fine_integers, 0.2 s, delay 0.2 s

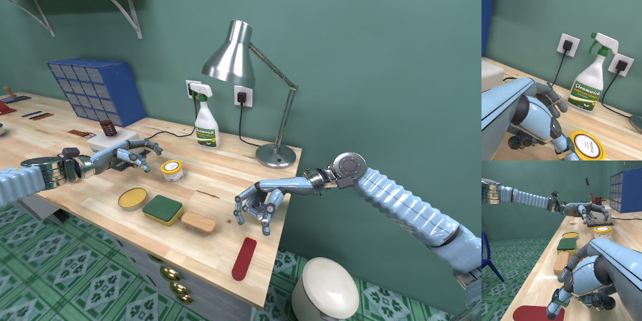R 348 -155 68, -49 53 -69, 73 69 1, 21, tips 17 57 128, 16 120 127, 7 69 81, -10 63 72, -21 60 63. L 695 62 81, -33 -79 -52, -91 41 -4, 81, tips 16 -40 127, 26 -138 128, 6 -138 127, -9 -63 72, -21 -60 62. Camera 135 -33 435, 74 -31 -60, -38 -92 0
34785,-15536,6773,-9382,-21824,-4093,2081,1689,5711,12780,1637,11954,12728,674,6930,8112,-969,6270,7151,-2066,6036,6261,69464,6179,8083,11795,-18565,7091,8144,1614,-4010,12732,2561,-13800,12752,648,-13807,12722,-919,-6271,7158,-2054,-6016,6246

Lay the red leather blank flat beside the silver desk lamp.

34603,-15000,6358,-9055,-21951,-3846,1950,1629,5827,12772,1641,11922,12729,696,6836,8119,-915,6348,7096,-1995,6039,6226,69417,6192,8148,11803,-18569,7103,8151,1621,-4013,12721,2558,-13821,12749,644,-13827,12722,-950,-6316,7164,-1983,-6020,6165
